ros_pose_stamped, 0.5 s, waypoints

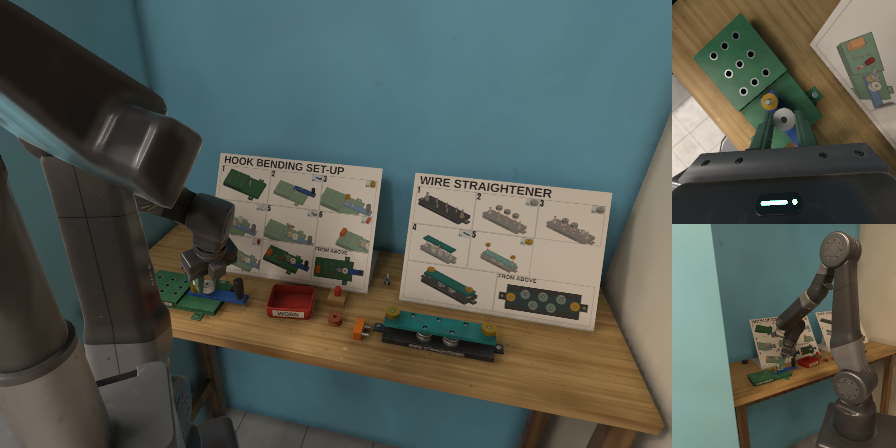R 418 -142 48, 34 12 -93, 31 -95 0, 29. Base. Camera -418 -97 659, 80 -35 -50, -39 -92 1
pose: {position: {x: 0.4178, y: -0.1418, z: 0.0479}, orientation: {x: -0.970, y: -0.157, z: -0.182, w: 0.030}}
gripper: {position: 0.0288}
base: {forward: 0.0000, left: 0.0000, turn_left: 0.000}

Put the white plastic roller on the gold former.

pose: {position: {x: 0.4180, y: -0.1412, z: 0.0388}, orientation: {x: -0.970, y: -0.156, z: -0.182, w: 0.030}}
gripper: {position: 0.0000}
base: {forward: 0.0001, left: 0.0002, turn_left: 0.000}
